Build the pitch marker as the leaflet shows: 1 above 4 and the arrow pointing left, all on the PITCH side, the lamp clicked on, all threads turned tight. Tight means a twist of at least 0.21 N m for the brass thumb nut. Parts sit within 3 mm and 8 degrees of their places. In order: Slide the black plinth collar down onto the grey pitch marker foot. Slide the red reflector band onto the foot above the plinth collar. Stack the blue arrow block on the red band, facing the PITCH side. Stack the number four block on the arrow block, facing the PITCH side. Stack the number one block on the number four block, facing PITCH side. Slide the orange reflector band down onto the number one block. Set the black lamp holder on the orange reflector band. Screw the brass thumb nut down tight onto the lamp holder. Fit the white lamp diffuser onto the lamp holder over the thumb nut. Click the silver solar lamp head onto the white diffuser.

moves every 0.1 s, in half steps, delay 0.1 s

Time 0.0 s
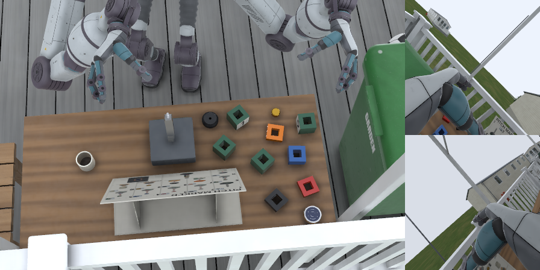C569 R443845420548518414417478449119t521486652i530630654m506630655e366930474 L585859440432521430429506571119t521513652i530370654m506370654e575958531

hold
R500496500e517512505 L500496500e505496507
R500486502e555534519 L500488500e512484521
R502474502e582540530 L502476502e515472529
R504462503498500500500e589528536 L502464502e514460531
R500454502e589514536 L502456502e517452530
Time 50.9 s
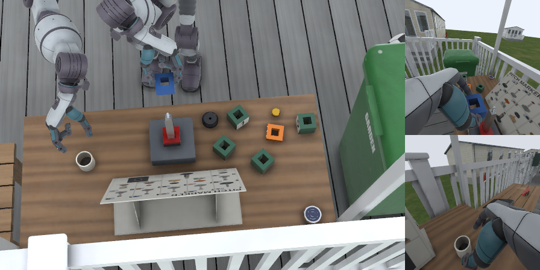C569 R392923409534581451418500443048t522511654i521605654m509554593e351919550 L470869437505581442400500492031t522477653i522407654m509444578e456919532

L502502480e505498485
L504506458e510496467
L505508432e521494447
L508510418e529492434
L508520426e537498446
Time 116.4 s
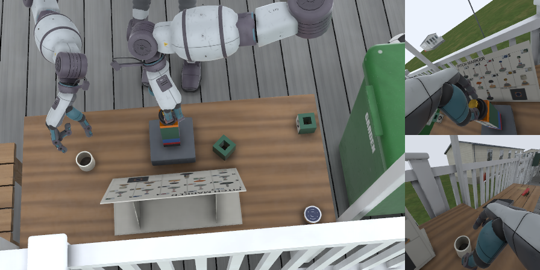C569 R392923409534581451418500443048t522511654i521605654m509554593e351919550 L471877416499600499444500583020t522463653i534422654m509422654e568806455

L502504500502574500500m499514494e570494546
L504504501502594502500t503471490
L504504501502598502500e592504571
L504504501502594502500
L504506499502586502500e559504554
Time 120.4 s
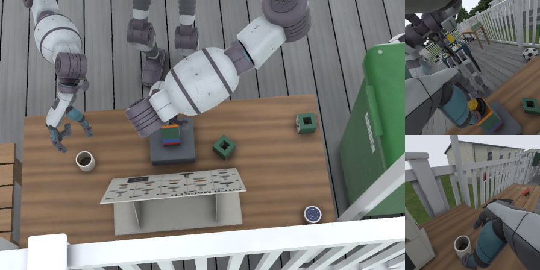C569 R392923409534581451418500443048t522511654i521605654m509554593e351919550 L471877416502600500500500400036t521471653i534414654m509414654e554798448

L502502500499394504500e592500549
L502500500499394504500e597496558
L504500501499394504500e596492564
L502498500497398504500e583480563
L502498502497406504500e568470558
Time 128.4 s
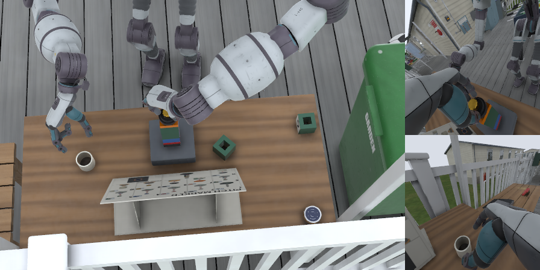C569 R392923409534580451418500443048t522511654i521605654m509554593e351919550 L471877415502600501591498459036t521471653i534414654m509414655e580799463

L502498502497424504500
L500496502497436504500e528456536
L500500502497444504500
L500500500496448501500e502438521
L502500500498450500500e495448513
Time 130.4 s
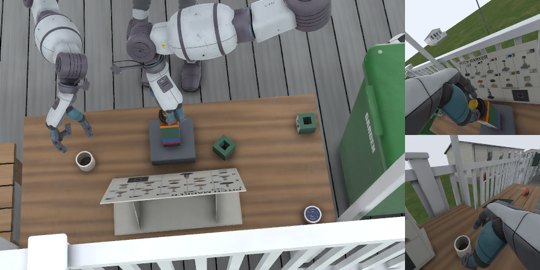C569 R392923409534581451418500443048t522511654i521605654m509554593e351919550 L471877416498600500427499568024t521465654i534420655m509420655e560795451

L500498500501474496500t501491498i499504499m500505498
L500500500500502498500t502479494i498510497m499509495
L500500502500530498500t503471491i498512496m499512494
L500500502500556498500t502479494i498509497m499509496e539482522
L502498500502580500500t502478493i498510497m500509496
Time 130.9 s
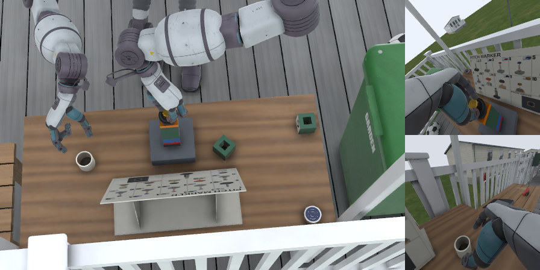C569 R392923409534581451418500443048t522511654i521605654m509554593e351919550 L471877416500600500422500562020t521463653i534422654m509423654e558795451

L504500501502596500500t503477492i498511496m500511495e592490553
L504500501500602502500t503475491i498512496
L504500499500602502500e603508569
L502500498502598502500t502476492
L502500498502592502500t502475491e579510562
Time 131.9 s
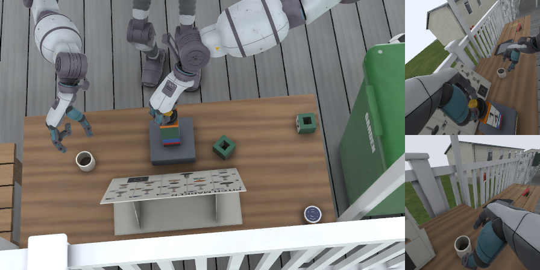C569 R392923409534581451418500443048t522511654i521605654m509554593e351919550 L471877416501600500566499576019t522462652i534422654m509423654e592795475

L502500498502556502500
L500500498502556502500
L500502498502558502500e498550489
L500502498502558500500
L500502498502560500500
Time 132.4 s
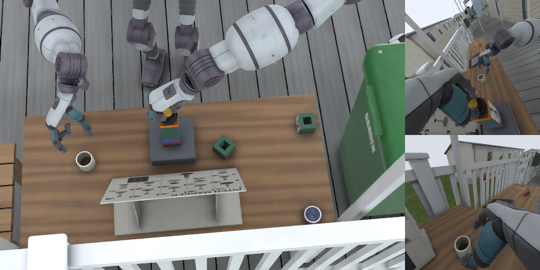C569 R392923409534581451418500443048t522511654i521605654m509554593e351919550 L471877416500600500595500531019t522462652i534422654m509423654e593800475

L498502498502570500500t502475492i498514496m499512495
L498502500502578498500
L498502500502586498500e441522448
L498502500502596498500
L498502500502602498500e415514436
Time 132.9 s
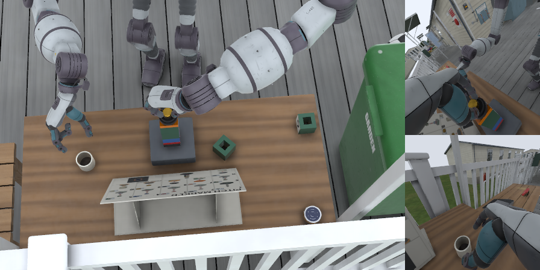C569 R392923409534581451418500443048t522511654i521605654m509554593e351919550 L471877416500600499594500465019t521462653i534422654m508423654e585809466

L498502500502604498500t502476492i498512496m500511496
L496502501502602498500e409502443
L496502501503602496500t502477493e408482449
L498500502501604496500e411476456
L497500504501604496500t502479493i498510496m500509496e421476466
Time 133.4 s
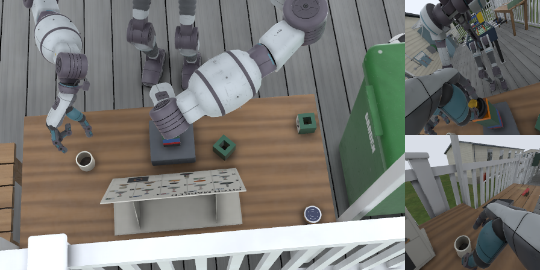C569 R392923409534581452418500443048t522511654i521605654m509554593e351919550 L471877415499600500526500403019t521462653i534423654m509423654e563810451

L497500504501590496500t501489497i499505498m500505498e430456474
L498500502501572496500t500499500i500499500m499500500e444446483
L500498502500546498500t499500500m500499500
L500500502500520498500t499500500m500499500
Lt499500500i500499500m500499500
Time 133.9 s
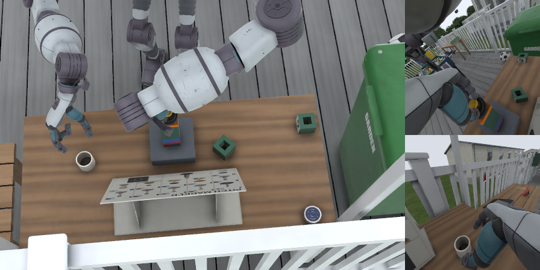C569 R392923409534581451418500443048t522511654i521605654m509554593e351919550 L471877416499600500455500411023t522464653i534421654m508422654e548801446

Lt499500499m500498500
Lt499504499i500495500m500494500
Lt500506499i500494500m500493500
Lt500506500
L500500500t500502500
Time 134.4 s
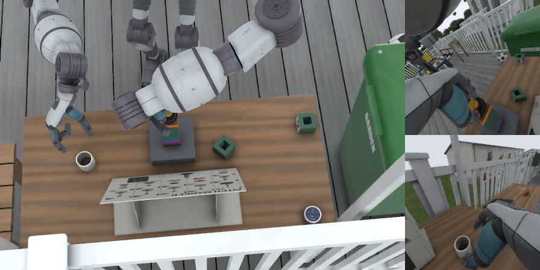C569 R392923409534581451418500443048t522511654i521605654m509554593e351919550 L471878416500600500453500412032t521469653i534417654m508416654e547801445

L500500500500486500500t500500501m501499500e506494503
L500500500500464500500
L500500498500438500500e534504513
L502502498500414500500
L504500499500402502500e570510528
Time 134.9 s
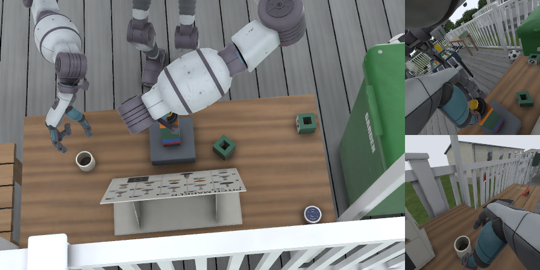C569 R392923409534581451418500443048t522511654i521605654m509554593e351919550 L470878416501600500478500403036t521471653i534414654m509414654e550801447

L504500499500400502500
L502498500500398502500e589502546
L502500502500398502500e592496553
L502498500497398504500e590488558
L502498500497400504500
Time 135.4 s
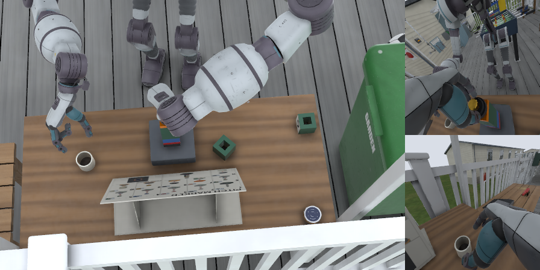C569 R392923409534580451418500443048t522511654i521605654m509554593e351919550 L471878416502600501565499424036t521471653i534414654m509414654e570802456

L504496501497404504500e578478562
L502500502497412504500
L500498502497420504500e546466546
L500500502497432504500
L500496500497442504500e517456528
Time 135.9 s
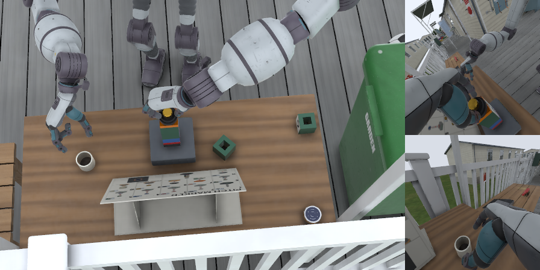C569 R392923409534581451418500443048t522511654i521605654m509554593e351919550 L471878416502600501600498500036t521471653i534414654m509414654e587795470

L500496500497448504500
L500498502498450502500
L500498502498450500500
L500498502498452500500e503492507
L500500502498452500500e515528505
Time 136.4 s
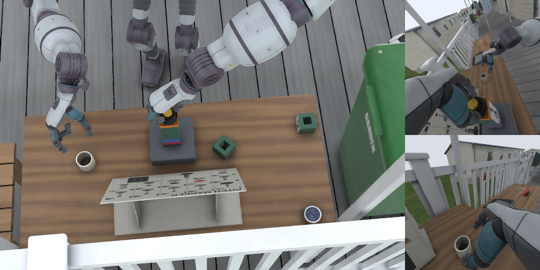C569 R392923409534580451418500443048t522511654i521605654m509554593e351919550 L471878416500600501587499549036t521471653i534414654m509414654e589783475

L502502500498450500500e515552499
L498500500498440500500e512570490
Re500498500 L498500500498430500500e501578482
L498498500496422499500
L498498500496416497500
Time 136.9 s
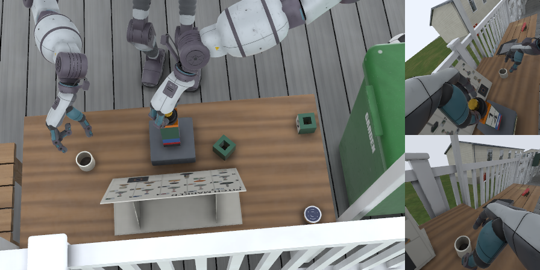C569 R392923409534581451418500443048t522511654i521605654m509554593e351919550 L471878416500600502550499586036t521471653i534414654m509414654e592797474

L496498501496410497500
L496500501498404498500e411496432
L496500499499400496500t500497500i500502500m500502500
L496498499499400496500t500493500i500505500m500506500e395494433
L498500502501406496500t500490500i500508500m500509500e399490444
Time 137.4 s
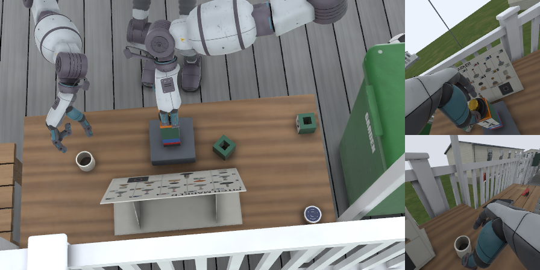C569 R392923409534581451418500443048t522511654i521605654m509554593e351919550 L471877416498600501467499594035t521470653i534415654m509414654e575799459

L498498502501422494500t500495500i500505500m500505500e417486457
L498500502501444494500t501500500i499505500m500505500
L498500500501470496500t501496499i499501500m499502499
L500502500501496496500t502484496i499506498m499508497
L502500502500528498500t503473491i498511496m499513494
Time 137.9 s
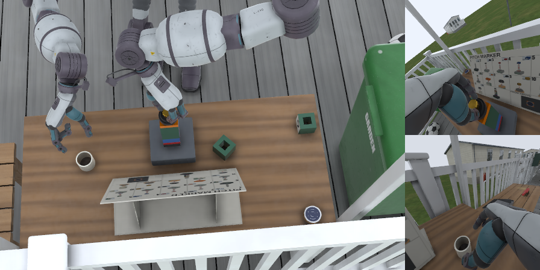C569 R392923409534581451418500443048t522511654i521605654m509554593e351918550 L471877416499600500418499558023t521465654i534422655m509420655e558799450

L502500502500554498500t503470489i498512496m499514494e543488521
Re500506498 L504500501500576500500i498513496
L504498499502592500500t501472490
L504500499502600502500
L504500499502600502500t501473491i498512496e601508569
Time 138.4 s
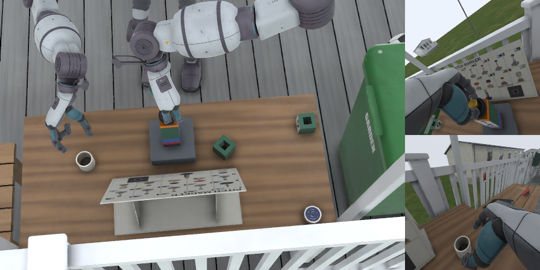C569 R392922409534580451418500443048t522511654i521605654m509554593e351919550 L471878416501600501460500592019t522462653i534422654m508422654e570796457

L504500499500598502500t500474491m500512495
L504500499499594504500t500475491i498511496e579506566
L505500497501584504500t499476492m500511496
L503500496502574502500i499511497
L503502496502568502500
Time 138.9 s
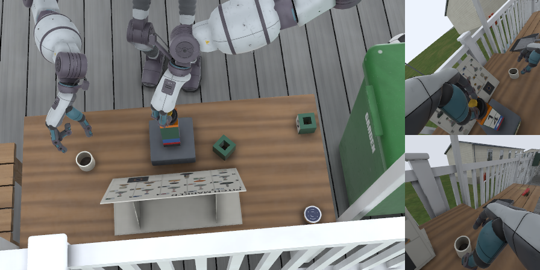C569 R392923409534580451418500443048t522511654i521605654m509554593e351919550 L471878416501600500545499589019t522462653i533422654m509422654e590797472

Re500502500 L503502496502564502500e517496518
L503502496502560502500
L501502496502558502500t499478493i498510497
L501502496502556502500m500511496
L501502496502558500500t498478493i498509497m500510496e498546489
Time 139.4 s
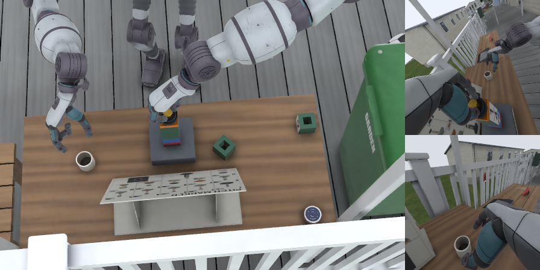C569 R392923409534581451418500443048t522511654i521605654m509554593e351919550 L471877416501600499590500544019t522462653i534423654m509422654e594798476

L501502496504558501500t498479493e489558482
L501502496504562501500
L498502498502570500500
L498502498502578500500
L498502498502588498500e437522445
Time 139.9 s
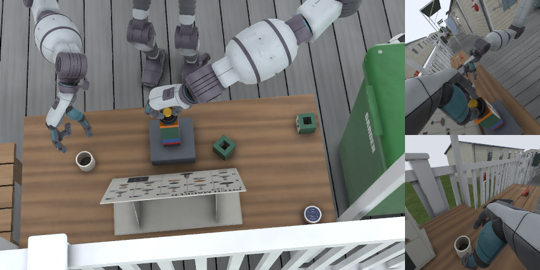C569 R392923409534581451418500443048t522511654i521605654m509554593e351919550 L471877416500600500600500494019t521462653i534423654m509422654e590809471

L498502498502596498500t499478493m499511495
L496502497502600498500e415510436
L496502499502600498500
L496502499503600496500t500476492i498510497m500512495e407496443
L496502501501600496500e408480449
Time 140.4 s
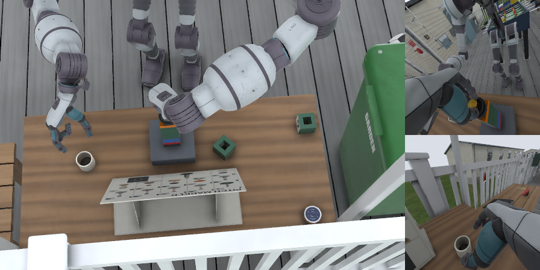C569 R392923409534581451418500443048t522511654i521605654m509554593e351919550 L471878415499600499559500419019t521462653i534423654m509422654e572813456

L496500501501602496500e411478456
L496500501501600496500t500479493i499509497m499510496e417474463
L496500501501586496500t500491498i499504499m500505499e434456475
L495500503500568498500t500501500i499500500m501500500e446440483
L497500504500540498500i500499500m500499500e465452491
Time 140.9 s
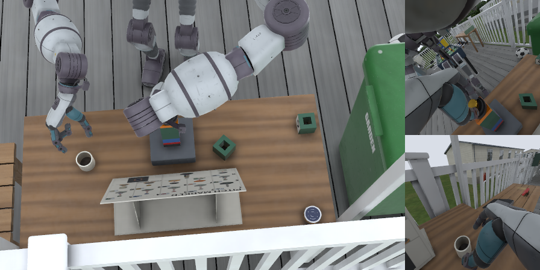C569 R392923409534581451418500443048t522511654i521605654m509554593e351919550 L471878415499600500474500403020t521462653i534423654m509421654e552806447

L498500502500516498500t499500500i500499500
Lt499500500i500499500m500498500
Lt499501500i500498500m500497500
Lt499505499i500494500m500494500
Lt500507499i500493500
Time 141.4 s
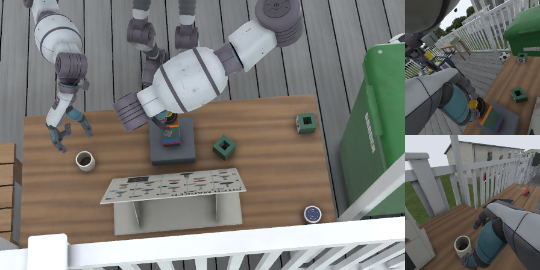C569 R392923409534581451418500443048t522511654i521605654m509554593e351919550 L471878415500600500457500410025t521465654i534420654m509419654e547800445

Lt500504500i500495500
L500500500500498500500
L500500498500480500500
L502500498500458500500e523502509
L502502498500432500500t501500500
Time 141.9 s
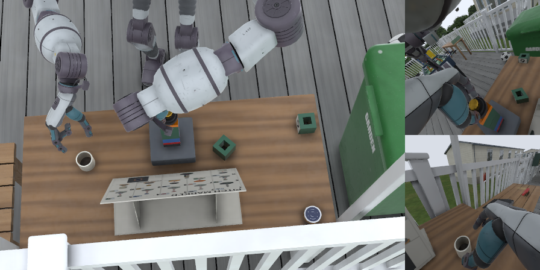C569 R392923409534581451418500443048t522511654i521605654m509554593e351919550 L470878416500600500462500407036t521471653i534414654m509414654e548801446

L502500500500412500500e561510524
L504502501500402502500e572506530
L504500501500400502500
L504500501500400502500e590502548
L504502501500398502500e591494555
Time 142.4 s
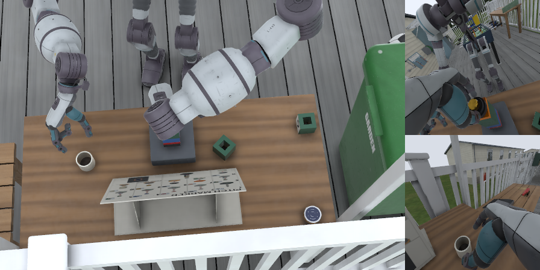C569 R392923409534580451418500443048t522511654i521605654m509554593e351919550 L471878415501600500539499408036t521470653i534414654m509414654e563802452

L502498500497398504500
L502498502497400504500e585484564
L502500502497406504500e570474559
L502498502497414504500e555466552
L500500502497424504500
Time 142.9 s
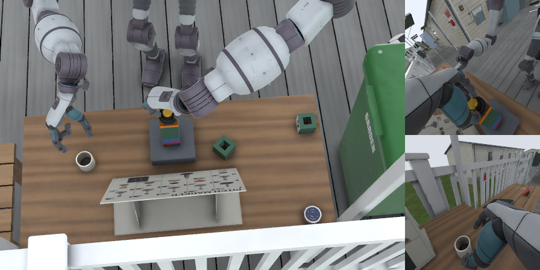C569 R392923409534580451418500443048t522511654i521605654m509554593e351919550 L471878415502600501597498476036t521471653i534414654m509414654e584797466

L500498502497436504500e524456533
L500496502497446504500
L500498502498448502500e502444519
L502502502498450502500
L500500502498452500500e506480511
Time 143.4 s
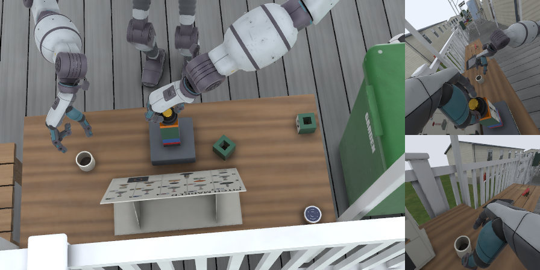C569 R392923409534581451418500443048t522511654i521605654m509554593e351919550 L471878416501600501593499536036t521471653i534414654m509414654e589785474

L500502502500452500500e511522504
L500500500498452500500e514542501
L500498500498450500500e513556496
L500502502498438500500e509572487
Re498504498 L500500500498426500500e494564478
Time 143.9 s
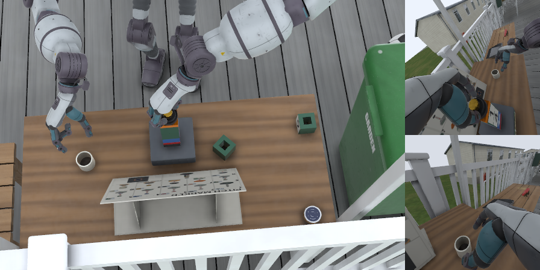C569 R392923409534581452418500443048t522511654i521605654m509554593e351919550 L471878416500600501568499573036t521471653i534414654m509414654e591790475

L498502502498418498500
L496496501496412497500
L496500501496406497500e421494436
Re502498502 L496500501498402498500
L496500499499400496500t500496500i500503500m500503500
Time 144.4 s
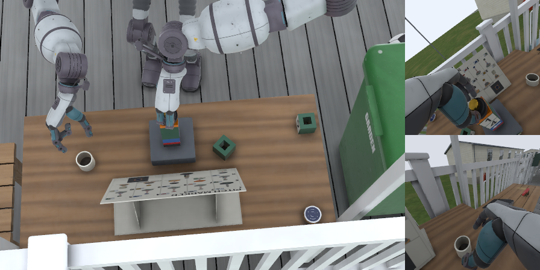C569 R392923409534581451418500443048t522511654i521605654m509554593e351920550 L471878416498600501496499600036t521471653i534414654m509414654e582798465

L496500499499400494500t500493500i500506500m500507500e395500435
Re500500502 L498506502501410494500t500490500i500509500m500510500e404498447
L498500502501428496500t500496500i500504500m500505500e424490463
L499502504501452496500t500502500i500505500m500500499
L500498502501478496500t501494498i499502499m500504498
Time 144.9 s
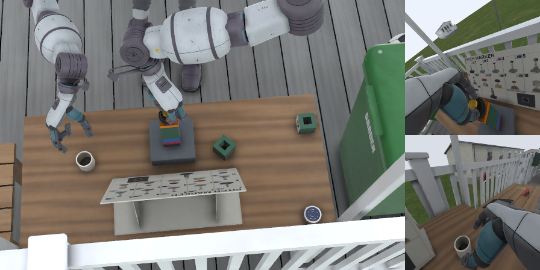C569 R392924409534581452418501443048t522511654i521605654m509554593e351919550 L471878416498600500423499563023t521465654i534421654m509421655e560797451

L500500500503506496500t502481495i498508498m499511496
L500500502502536498500t503475493i498510497m499513496
L502498502500562500500t502476493i499511497e548488526
Re500502500 L502500500500584500500t502476492m500512495e572484541
L502500500500596500500t502474491i498512496m500513495
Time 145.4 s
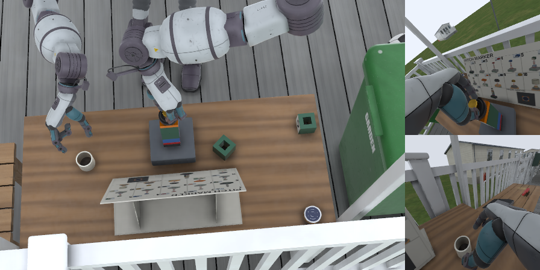C569 R392924409534581452418501443048t522511654i521605654m509554593e351920550 L471878416500600500439500580020t522462653i534423654m508422654e566795455

L504500501502600502500t502473491e598502564
L504500501502600502500m499514494
L504500499500598502500t501475491m499513494e587508568
L504500499501590504500t501476492i498510497m499512495
L504500499501580504500t501477492
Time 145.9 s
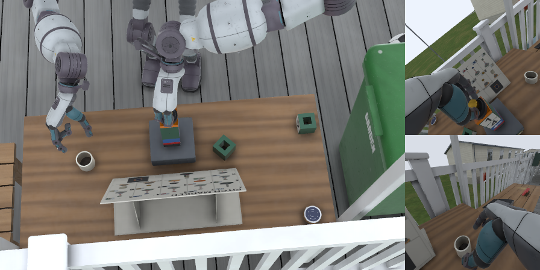C569 R392923409534580451418500443048t522511654i521605654m509554593e351919550 L471878416502600500518499598019t522463653i534423654m508422654e585796467

L505502497501572504500e538502536
L503502496502568502500
L502502498502562502500
L503502496502558502500
L503502496502556502500
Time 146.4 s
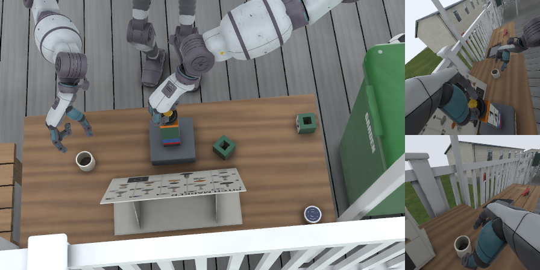C569 R392923409534580451418500443048t522511654i521605654m509554593e351920550 L471878416501600500575499566019t522462653i534423654m508422654e593796476

L501502496502556502500e497526493
L501502496502558500500e494550487
L501502496502560500500
L501502496504564501500t499476492
L500502498502572500500
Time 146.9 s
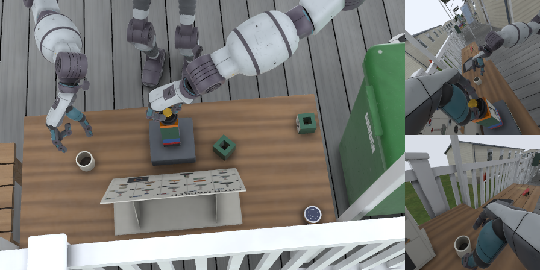C569 R392923409534581452418500443048t522511654i521605654m509554593e351919550 L471878416500600499598500517019t522462653i534423654m508422654e593804474

L498502498502578500500
L498502498502588498500e437522445
L498502498502596498500
L496502497502600498500e413508436
L496502499502602498500
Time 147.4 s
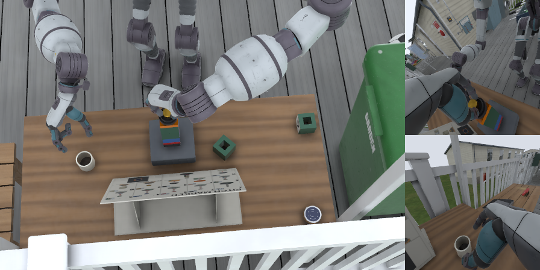C569 R392923409534581451418500443048t522511654i521605654m509554593e351919550 L471878416499600499583500444019t521462653i534423654m508422654e580812462

L496502499503602496500e403494442
L496502499501602496500e404478449
L494502501501602496500
L494500501501600496500t500482494i498508497m500510496e421472466
L496500501501586496500t500493498i499503499m500504499e432448474
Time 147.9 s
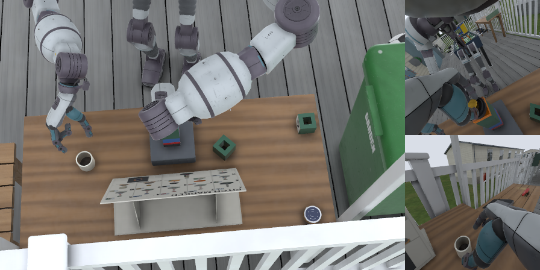C569 R392923409534581451418500443048t522511654i521605654m509554593e351919550 L471878415499600500503500400019t521462653i534423654m508422654e558810449

L495500503501566496500t499500500i500499500m500499500e448450484
L497500504500538498500t499500500
L498500502t499500500m500499500
Li499500500m500499500
Lt500502500i500498500m500497500
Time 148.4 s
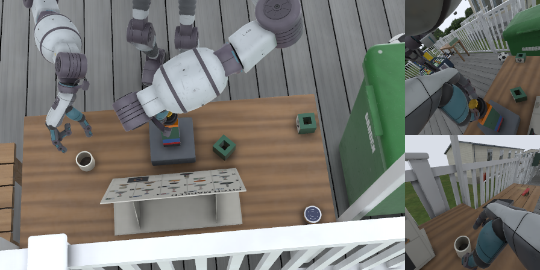C569 R392923409534581451418500443048t522511654i521605654m509554593e351919550 L471878416500600501455500411023t521465653i534421655m508421654e548802445

Lt500506500i500493500m500492500
Lt500507500i500492500m501494500
Lt501504500i500495500
L502500500500498500500t501500500i500499500
L502500500500480500500e509498504
